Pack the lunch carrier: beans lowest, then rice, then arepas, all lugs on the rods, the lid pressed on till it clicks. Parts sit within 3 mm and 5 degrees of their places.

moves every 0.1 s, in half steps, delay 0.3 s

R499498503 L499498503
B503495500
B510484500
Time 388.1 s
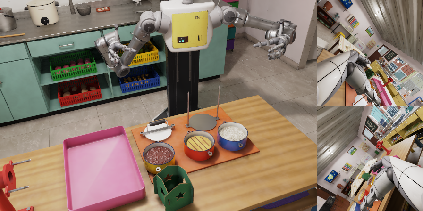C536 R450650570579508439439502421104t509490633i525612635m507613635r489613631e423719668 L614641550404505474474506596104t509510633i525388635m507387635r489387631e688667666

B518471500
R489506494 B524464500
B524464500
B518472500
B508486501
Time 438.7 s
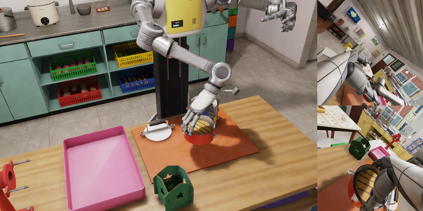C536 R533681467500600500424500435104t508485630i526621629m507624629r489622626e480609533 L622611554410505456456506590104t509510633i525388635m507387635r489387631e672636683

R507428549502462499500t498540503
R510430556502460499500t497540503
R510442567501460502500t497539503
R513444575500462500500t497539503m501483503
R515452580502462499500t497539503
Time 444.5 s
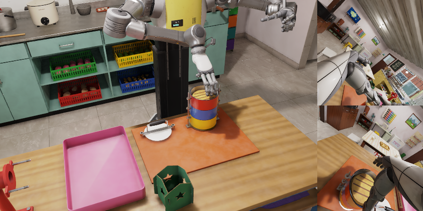C536 R544668516501600500524500403104t506467619i525635619m507635620r488635616e450597535 L622611554410505456456506590104t509510633i525388635m507387635r489387631e672636683

R497498499
hold
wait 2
R481472501495500498500t500502504i500497503m500497503r500496503
R460452501488500496500t501507507i500494506m500493506r500492506
R427468501478498494500t501511507i500491508m500490508r500490508
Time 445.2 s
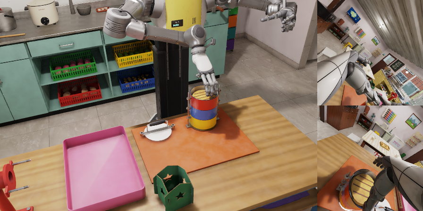C536 R544668515501600501524500403104t506467619i525635619m507635620r488635616e450597535 L622611554410505456456506590104t509510633i525388635m507387635r489387631e672636683

R401504501471496492500t501512505i500489508m500489508r500489508e399522532
R390534501468496491500i500489507m500489507r500489507e393544541
R392550500468498491500i500489507m500489507r500489506e398556545
R399560500468498491500t500502500i500489506m500489505r500489504e404562551 Le500500496
R401562501468496491500t500503502i500488504m500489503r500489502e411556557
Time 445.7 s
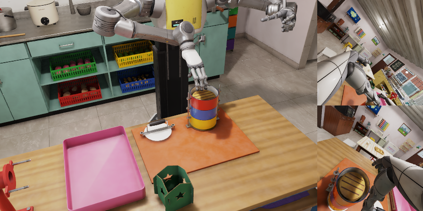C536 R528664514505598483525482405104t507479627i525623629m507623629r489623626e429599542 L622611554410505456456506590104t509510633i525388635m507387635r489387631e672636683

R401566501468496491500t501507504i500489502m500489501r500490501e417552561
R400568499468498491500t501510504i500490500m500489500r500491500e428550561
R403572496468498489500t502511503i500490500m500489500r500490500e443546555
R412574490468496489500t502511501i500490499m500490500r500490500
R432572482471496492500t501508500i500490500m500490500r500489500
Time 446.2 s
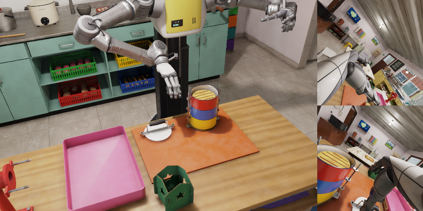C536 R502679513514589456525453415102t508487632i525605636m506606635r489605631e406613557 L621611554410505456456506590104t509510633i525388635m507387635r489387631e672636683

R457562479476496494500t501508500i500490500m500489500r500489500
R480536487485498495500t501508500i500490500m500489500r500489500
R494512496t502510500i500489500m500490500r500494500
Rt502510500i500495500m500495500r500495500
Rt502511500i500496500m500497500r500496500
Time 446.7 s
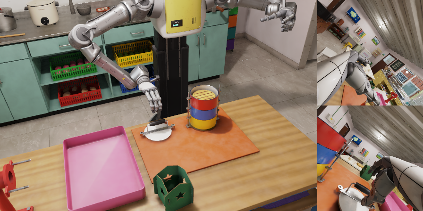C536 R485695508521573435523432431070t511502634i525589636m506588635r489588631e400624564 L621611554410505456456506590104t509510633i525388635m507387635r489387631e672636683

R499498503t502511500
Rt500504500i500497500m500498500
Rt501516498i499489498m500494499
Rt500501500i501500500m500499500
R501504497t500502500i500501500
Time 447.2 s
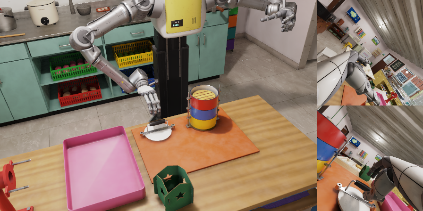C536 R485696507522572434522431431045t513518634i525580635m506580635r489581631e400624564 L621611554410505456456506590104t509510633i525388635m507387635r489387631e672636683

R504514488t499496501i501506501m500503500
R507522480
R508526477501500502500i500502500m500501500e521514483
R508526477
R507522480
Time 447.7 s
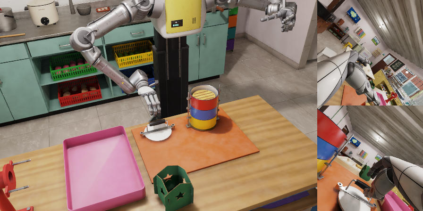C536 R485698506522572434522431431040t514522634i525579635m506579635r489580631e402626563 L621611554410505456456506590104t509510633i525388635m507387635r489387631e672636683

R506516487
hold
hold
hold
hold
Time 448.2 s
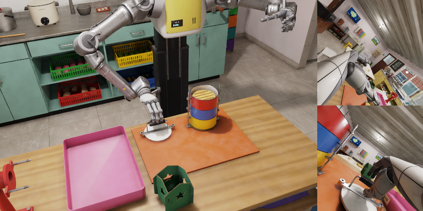C536 R487704500521573435523431431042t514522634i525580635m506580635r489580631e405629560 L621611554410505456456506590104t509510633i525388635m507387635r489387631e672636683

hold
R501498502
hold
R501498502
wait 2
Rt500502500i500499500m500499500r500499500
Rt501505500i500495500m500495500r500495500
Rt501508500i500492500m500492500r500492500
Rt502510500i500490500m500490500r500490500
Rt502510500i500490500m500489500r500489500
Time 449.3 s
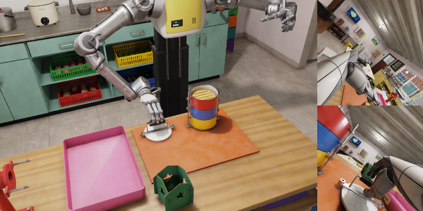C536 R488704500521573435523431431038t514524634i525578635m506578635r489579631e405629560 L621611554410505456456506590104t509510633i525388635m507387635r489387631e672636683

Rt500503500i500498500m500499500r500495500
Rt501515495i499492497m500497498r500496500
Rt503530487i498484494m500492496
Rt505538481i497479491m500488495r500494498
Rt504536482r500493497
Rt504536482i497477491m499487495
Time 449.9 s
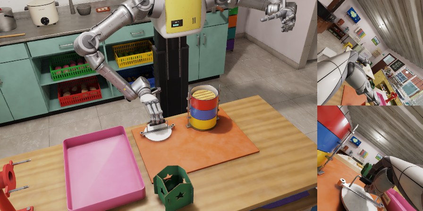C536 R488704500521573435523431431017t516535633i525567635m506569635r489567631e405629560 L621611554410505456456506590104t509510633i525388635m507387635r489387631e672636683

Rt504536482
Rt504536482r500495498
R498494501t504536482
R498474501t504536482
R499448503t504536482r500496499
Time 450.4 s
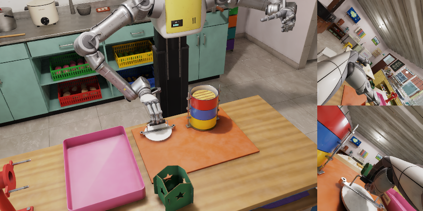C536 R488704500521573435523431431014t516537633i522567635m506567635r489565630e405629560 L621611554410505456456506590104t509510633i525388635m507387635r489387631e672636683

R499422503t503536482m500489495e482446503
R499404503t503536482e481436506
R501394502t503536483e478432511
R503390503t503535483e476432516
R508390503t503535483e482438514
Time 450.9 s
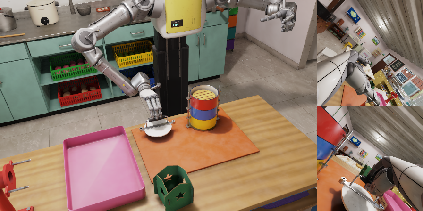C536 R488692500521573435523431431014t516536633i522567635m506567635r488565630e401619562 L621611554410505456456506590104t509510633i525388635m507387635r489387631e672636683

R516394507t502535483i500478491m500489496e487444512
R530400511t502535483e496456501
R547408516498498501500t502534484e513470488
R567424521t502534484i497481492e530488468
R583442525t501532486i497482493m500490496e548506448
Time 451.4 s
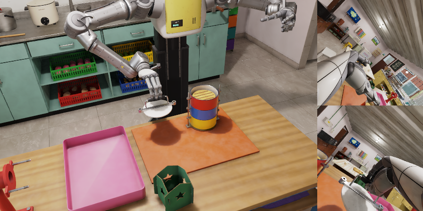C536 R490664501521573435523432431014t516536633i525567635m506567635r489565631e397604565 L621611554410505456456506590104t509510633i525388635m507387635r489387631e672636683

R594462529t501531486i497483493e570518433
R599480531t501530487r500496499e586528429 Le500502496
R601492531499498498500t501530487e596536429
R601498533t501529488i497484494m499491496e603536435
R601502533t501529488e610538441
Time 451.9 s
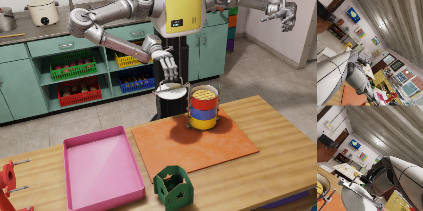C536 R510649507522573435524431431015t516536633i525566635m507567635r489565631e412605552 L621611554410505456456506590104t509510633i525388635m507387635r489387631e672637682

R597504532t500529488e614536450
R581504525t501530487i498483493e598532465
R560502521t501531486i498482493m500490496e573520477
R531500513t501532486r500496499
Rt501533484i499481492m500490495
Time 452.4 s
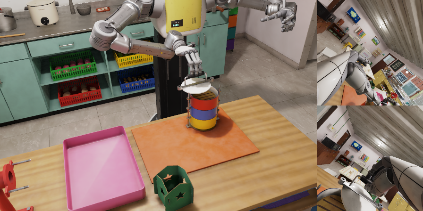C536 R537650514523573435524431431015t516535634i524566635m506567635r488565631e439615538 L622611554410505456456506590104t509510633i525388635m507387635r489387631e672637683

Rt501533484
Rt501533485
Rt501534485i497483493r500495498
Rt501535484i496482493
R498502501501500502500t501535484
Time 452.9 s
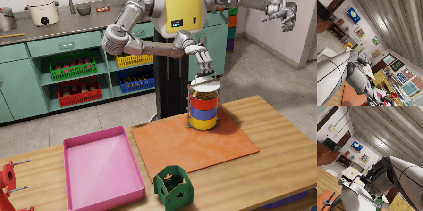C536 R543650516523572435524431432015t516535633i526565634m506567635r488565631e445616536 L621611554410505456456506590104t509510633i525388635m507387635r489387631e672637683

R496512501502504506500t501535484
R496522501503506507500t501535484r501496499
R496524501502504506500t501535484
R498524501t501535484
R496522501t501534484
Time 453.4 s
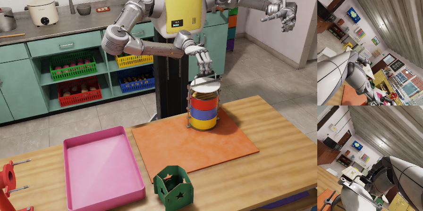C536 R543652516520574435524433430015t516535633i524566635m506567634r488564631e446617536 L622611554410505456456506590104t509510633i525388635m507387635r489387631e672636683

R496520501t501534484e503510501
R496520501t501534484e504506500
R498516501t501535484
Rt501535484r500495498
Rt501535484
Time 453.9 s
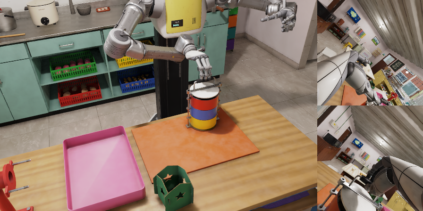C536 R543659516518575436525433430015t516535633i524566635m506567635r489564631e447621536 L622611554410505456456506590104t509510633i525388635m507387635r489387631e672636683

Rt500534484i498481492m500489495
Rt500534484
R498506501t500534484
R498512501t500535484
R496520501t500534484
R498526501503500501500t500534484
R498526501t500534484i497479492m499487495
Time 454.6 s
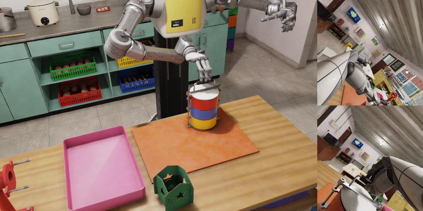C536 R543660516518574435525433430015t516536633i525566635m507567635r489565631e447622536 L622611554410504456456506590104t509510633i525388635m507387635r489387631e672636683

Rt504536482i497478491m499487495r500495498
R499524498t504536482i497477491
Rt504535482
Rt504535482r500495499
R499518498t504535482
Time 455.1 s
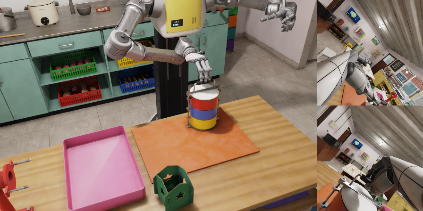C536 R543661516518573435524432431014t517538633i525568635m507569635r489567631e447623536 L621611554410504456456506590104t509510633i525388635m507387635r489387631e672637682

R499508498t504535482
R499500498t504535482
R499492498t504535482
R499488498t504536481m499487495
R498490501t505537482i496479492m499489496e501486497
Rt505537482i496481492m499491496
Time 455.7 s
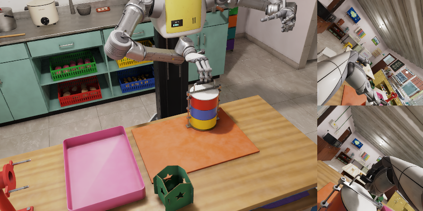C536 R543661516517574436525433430014t516537633i526567635m507568635r489567631e447622536 L622611554410505456456506590104t509510633i525388635m507387635r489387631e672637682

Rt504536483i497482493
Rt504535483
Rt502519493i500491497m500496498r500499500
R498496501t500501500i499500500m501500500r500501500
Rt500500499i499501500m500501500
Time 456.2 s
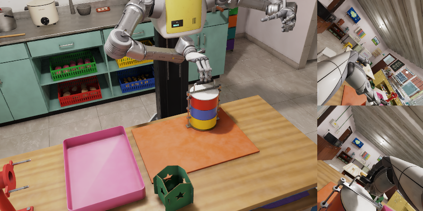C536 R543660516517575436525434429015t516535633i524566635m506567635r489565631e447621536 L622611554410505456456506590104t509510633i525388635m507387635r489387631e672637683

R496498501t500501499
Rt500501499i500501500m500502500r500502500
Rt500501500i500502500m500502500r500502500
R495492509t500497500i500505500m500505500r500506500
R492478518t499492500i501509500m500508500r500509500
R485462528t498489500i501512500m500511500r500511501
R474450532t498489501i501513501m500512501r500512501e485472500
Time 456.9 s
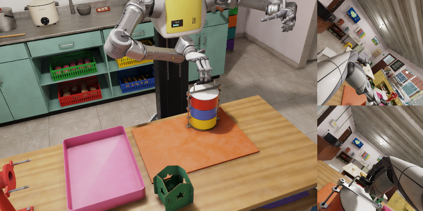C536 R543660516517575436525434429021t516532633i523568635m506569635r489568631e447621536 L622611554410505456456506590104t509510633i525388635m507387635r489387631e672637683

R460444525499500498500t498490501i501512501m500511501r500512500
R446448511501500497500t498490500i500511500m500511500r500511500
R444458499t498489500i500511500m500511500r500511500
R457472496t498490500i500509500m500509500r500509500
R471480499499500498500t499494500i500505500m500505500r500506500e464514517
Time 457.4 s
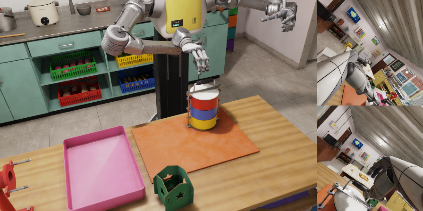C536 R537648522518575436524434429053t513517634i525586636m506586636r489586631e440614537 L622611554410504456456506590104t509510633i525388635m507387635r489387631e672636683

R478482500i500501500e460572525
R484484502499498498500e465650542
R476482499e483702565
R471482497e508710579
R470482495e540694588
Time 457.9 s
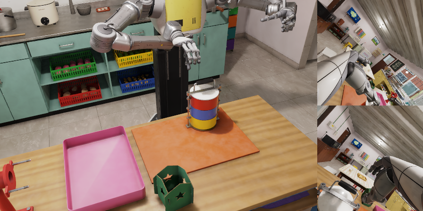C536 R528642521519575437524434429074t511506634i525596636m506596635r489596631e428626544 L622611554410504456456506590104t509510633i525388635m507387635r489387631e672636683

R475484497e577686594
R474484495497502497500e621678607
R474482495e668662618
R472488494499504498500e709630627
R475496497e725582625
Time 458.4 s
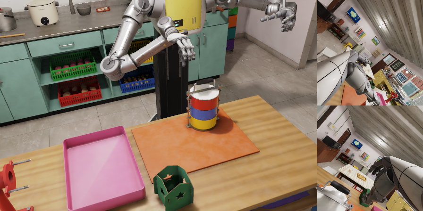C536 R522637520520575437525434429074t511506634i525596636m506596635r489596631e442676566 L621611554410505456456506590104t509510633i525388635m507387635r489387631e672637683

R485502500e652536583
Re563508533
R494500500
R494500500500502500500
hold
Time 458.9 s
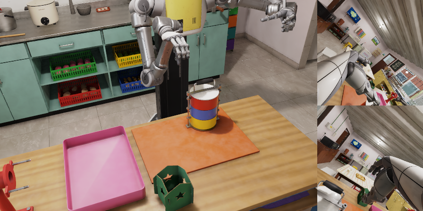C536 R517635519521575437523434429074t511506634i525596636m506596635r489596631e482695589 L622611554410504456456506590104t509510633i525388635m507387635r489387631e672637682

hold
hold
R498498501
hold
hold
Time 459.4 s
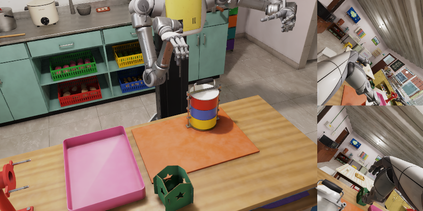C536 R517635519520575437523434429074t511506634i525596636m506596635r489596631e482695590 L622611554410504456456506590104t509510633i525388635m507387635r489387631e672637682

hold
hold
hold
hold
hold
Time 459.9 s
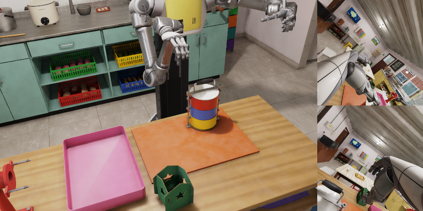C536 R517635519520575437523434428074t511506634i525596636m506596635r489596631e482695589 L622611554410505456456506590104t509510633i525388635m507387635r489387631e672637682

hold
hold
hold
hold
hold
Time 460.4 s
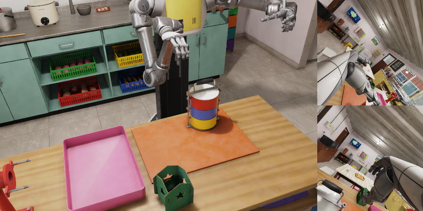C536 R517635519520575437523434429074t511506634i525596636m506596635r489596631e482695589 L622611554410505456456506590104t509510633i525388635m507387635r489387631e672637682

done
